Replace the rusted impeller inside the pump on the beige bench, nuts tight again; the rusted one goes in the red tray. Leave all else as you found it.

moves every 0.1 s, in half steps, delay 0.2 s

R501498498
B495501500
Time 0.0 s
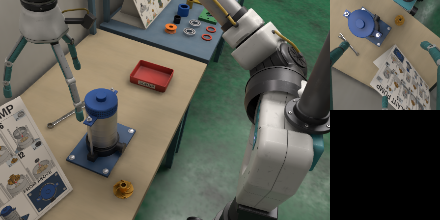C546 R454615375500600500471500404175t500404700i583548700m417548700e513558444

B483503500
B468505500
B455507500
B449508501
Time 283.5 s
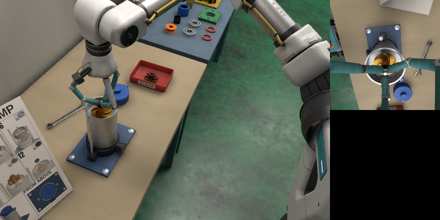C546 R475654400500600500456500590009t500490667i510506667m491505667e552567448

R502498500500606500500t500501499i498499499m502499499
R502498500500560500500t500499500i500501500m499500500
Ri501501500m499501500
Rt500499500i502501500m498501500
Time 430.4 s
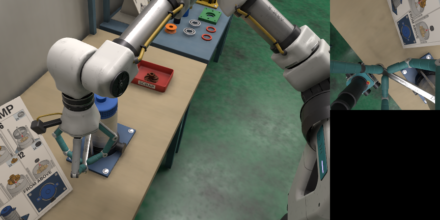C546 R471655350501599486498514599011t500489666i510506667m489507666e536558420

Ri489496493
R491498498500506500500t500504498m514496493
R477498497500516500500m513496493
R470498497500522500500
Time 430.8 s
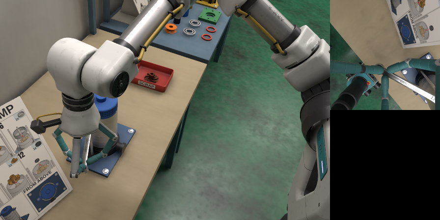C546 R471655350501599486499514599010t500490665i509506666m489507666e536558419

Rt500503499
hold
hold
hold
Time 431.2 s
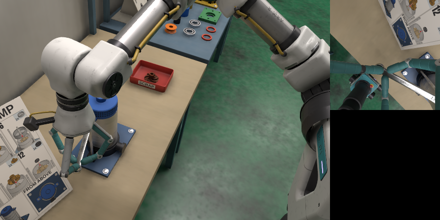C546 R468655349499599486508514599010t500490665i509506666m489507666e535558418

R484498500500512500500
R471498501500522500500
R471498501500520500500
Rt500502500
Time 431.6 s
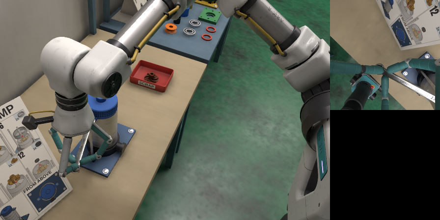C546 R467655349499599486512514598010t500490665i509506667m489507666e535558418

Rt500506497i491494494m511493494
hold
hold
R490496500500492500500
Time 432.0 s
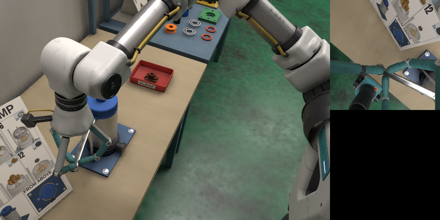C546 R466656349497599486518515597010t500490665i510506667m489507666e534558417

R502496500500484498500
R514496499500476498500
R522496497501474498500e503504512
R523496494501480498500t500505497m511494494e504500507
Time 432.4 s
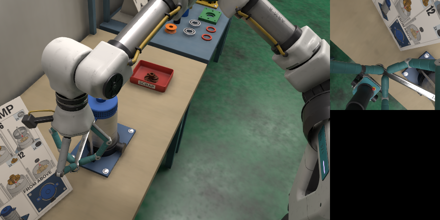C546 R467655349498599486513515598010t500490665i509506667m488507666e535558417

R519496491t500503498i493497496m508496496
R511496487t500499500i497499498m504499498
R502496483500502498500
R501496479t500501500i495499497m505499498
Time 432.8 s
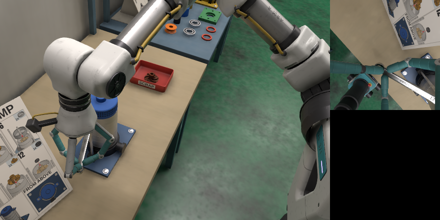C546 R469655349500599486503514599009t500490665i510505667m489506666e535558419

R502494475
R506490472500502500500t500502499i494498496m506498497
R508484471t500502499i493497496m507497496
R508486480t500503499i492497495m508497496
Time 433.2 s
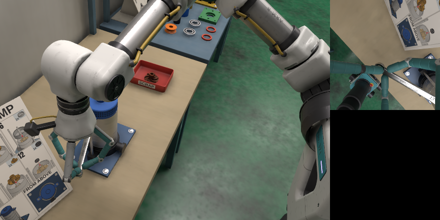C546 R470655346500599485504515599010t500490665i510505667m489506667e534557417

Rt500503499i491496495m509496495
Rt500502500i492497495m508497496
Rt500498502i496499498m504499498
Ri496499497
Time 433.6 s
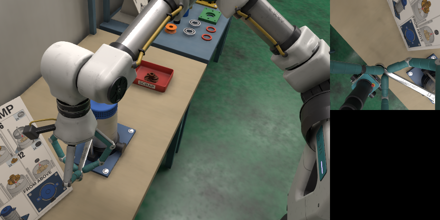C546 R470653343500599485505515599009t500491664i510505667m489506667e534556415

Rm504499497
R501484498
R501458498
R502432501502496500500e516476500
